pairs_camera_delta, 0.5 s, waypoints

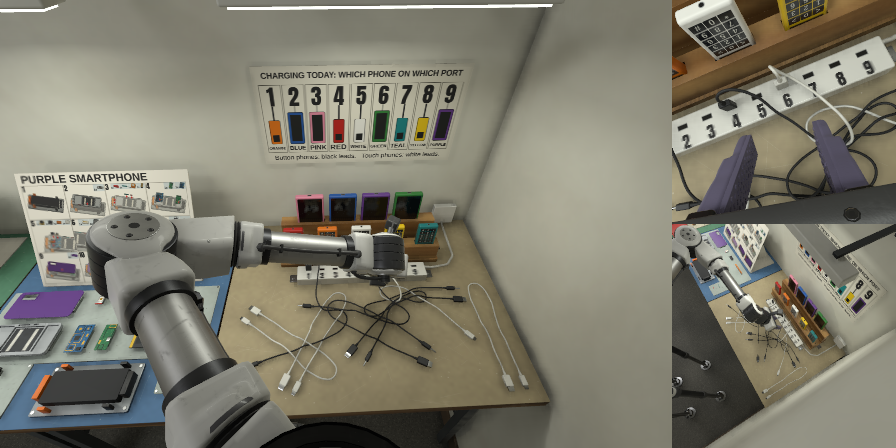R 95 108 760, 6 25 97, 99 9 -8, 48. Base. Head -3 44. Camera 722, 0 -72 -69

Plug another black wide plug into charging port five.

position x=-30 y=+48 z=-72 rotation rx=-36.3 ry=+7.2 rz=+23.5 grip=+5 | base forward=+0 left=+0 turn_left=+0.0
